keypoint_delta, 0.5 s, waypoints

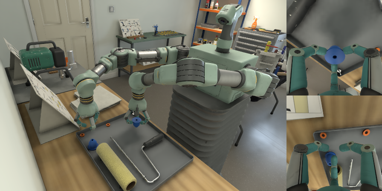R -232 590 686, 0 100 0, 100 0 6, 30, tips 0 -23 133, 19 11 132, -20 11 132. L -1 596 748, 0 100 -1, -88 -1 -47, 44, tips 0 32 134, 25 -14 132, -25 -14 132. Base. Camera 654, 3 50 87, 100 -6 0

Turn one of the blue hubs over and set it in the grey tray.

R500500500t500500500i500500500m500500500 L502516500513501508486501494t500496498i493503497m507503497 B500500500
